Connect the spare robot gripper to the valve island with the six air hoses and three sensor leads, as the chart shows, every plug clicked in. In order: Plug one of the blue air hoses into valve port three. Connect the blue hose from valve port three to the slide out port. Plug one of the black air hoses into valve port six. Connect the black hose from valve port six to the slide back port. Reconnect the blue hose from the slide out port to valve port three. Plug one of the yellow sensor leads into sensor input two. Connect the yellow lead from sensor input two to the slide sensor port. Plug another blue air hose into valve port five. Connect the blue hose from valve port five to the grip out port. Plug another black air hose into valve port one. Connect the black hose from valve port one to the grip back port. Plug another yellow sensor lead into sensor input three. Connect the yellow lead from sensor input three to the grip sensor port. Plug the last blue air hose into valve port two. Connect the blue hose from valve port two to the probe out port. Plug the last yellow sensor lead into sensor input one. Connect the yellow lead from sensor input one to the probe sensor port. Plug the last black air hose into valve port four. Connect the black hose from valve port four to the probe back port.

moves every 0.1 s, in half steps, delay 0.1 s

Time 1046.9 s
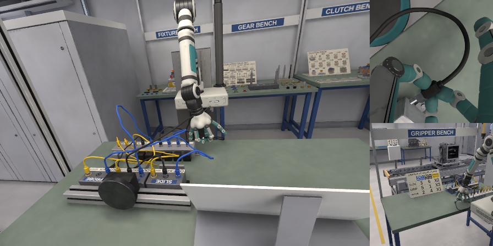C524 R516609428524597497484501401012t500486632i589471645m508511632r492511631l411471645e505463485

R489500492m498491494r502491496
R495500496
R498498499497502500500
R499498502
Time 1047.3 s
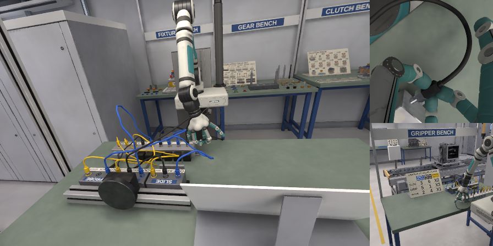C524 R515609426523597497484501401012t500486632i589471645m508511632r492511632l411471645e505464484

R498498503500500500500
hold
R499498502
hold
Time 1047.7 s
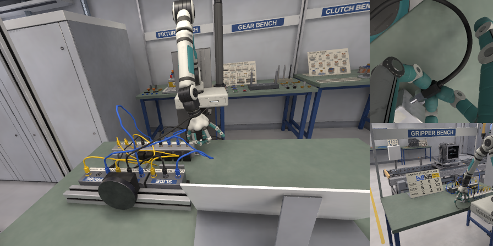C524 R514609426523597497484500401012t500486632i589471645m508511632r492511632l411471645e505464484

R496504502500500503500
R491516498501500508500
R486520499501500508500
R478512503
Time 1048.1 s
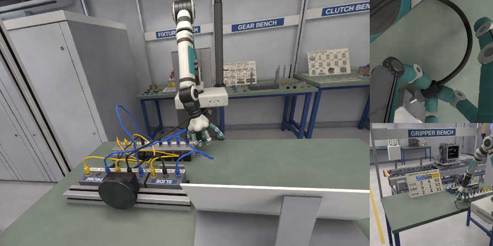C524 R513612425520598497484501401012t500486632i589471645m508511632r492511632l411471645e505465482

R476500505
R486494502
R491492498t500511491r499491495
R491490496
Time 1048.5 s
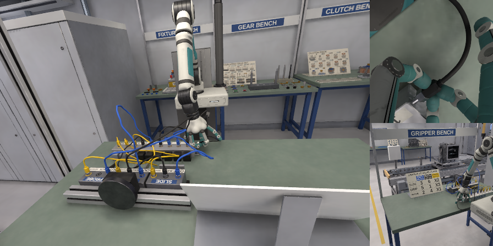C524 R511612425519598497484500401011t500486632i589471645m510510632r494511632l411471645e504465482

R490486497500502497500
R488484499498502496500m493493494r505492493
R488486499498500496500
hold
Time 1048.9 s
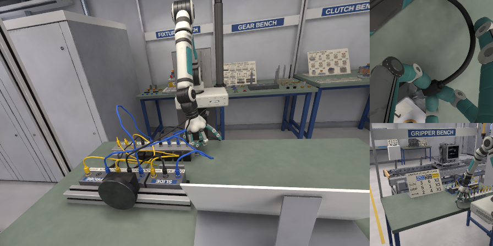C524 R510610425520598497483500401011t500486632i589471645m508510631r494511632l411471645e503464484

hold
hold
R493494500
R492492501498500499500
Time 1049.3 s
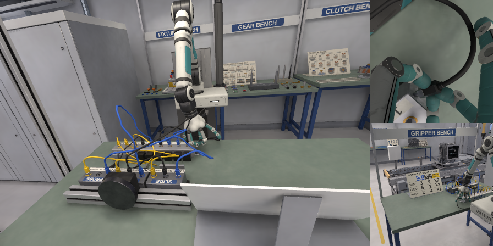C524 R509609425521598497483501401011t500486632i589471645m508510631r495511632l411471645e503464484

R490490500
R489490502
hold
R492496501500500500500
